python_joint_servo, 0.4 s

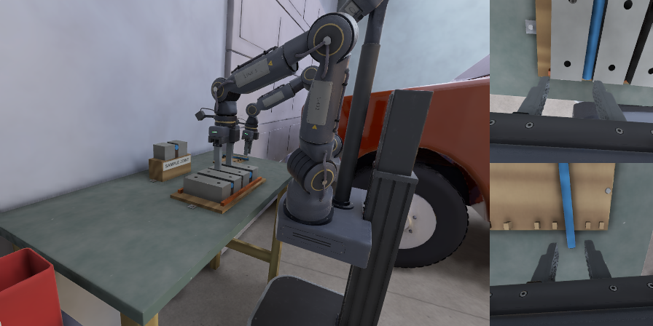R joints 2 24 2 100 -26 55 9, 474 -249 876, 7 0 -100, 9 -100 0, 34. L joints 44 -5 46 118 -18 68 9, 322 255 953, -2 0 -100, 0 -100 0, 57. Torso joints 424. Base. Camera -53 894 1167, 41 -87 -27, -89 -44 7
right.servo_j([0.037, 0.426, 0.042, 1.741, -0.453, 0.952, 0.164])
right.gripper.move(0.034)
left.servo_j([0.773, -0.083, 0.800, 2.057, -0.315, 1.184, 0.153])
left.gripper.move(0.057)
torso.move(0.424)
base.move(0.000, 0.000, 0.000)

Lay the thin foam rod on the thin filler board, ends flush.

right.servo_j([0.047, 0.471, 0.026, 1.773, -0.475, 0.872, 0.180])
left.servo_j([0.861, -0.071, 0.623, 1.864, -0.311, 1.266, -0.153])
left.gripper.move(0.110)
